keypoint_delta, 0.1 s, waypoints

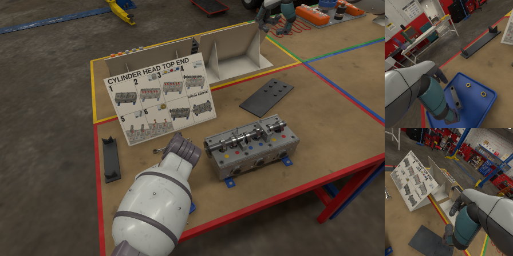R 256 387 799, 1 100 0, -74 1 67, 13, tips 24 35 134, 26 82 135, 9 55 92. L -190 701 347, 0 100 0, 98 0 19, 61, tips 21 -2 154, 21 -114 155, 8 -54 93. Base. Camera 752, -7 73 68, 100 9 0

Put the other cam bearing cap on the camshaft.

R501501500503499496496500502t500500500i500501500m500500500 L499520507488499498511499503t500490500i500509500m500500500 B499499500
